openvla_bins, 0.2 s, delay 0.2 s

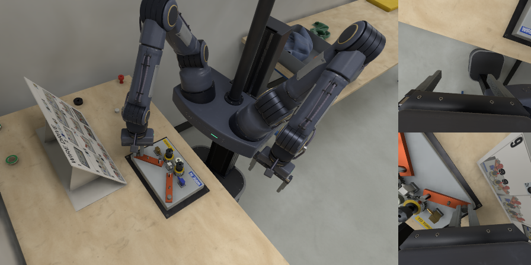R -234 77 1040, -15 63 76, -98 0 -19, 15. L 234 160 953, -14 63 77, -75 -58 33, 110. Base. Camera 1791, 15 -63 -77

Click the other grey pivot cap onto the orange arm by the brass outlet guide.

128 128 128 128 128 128 69 128 128 128 128 128 128 255 128 128 128
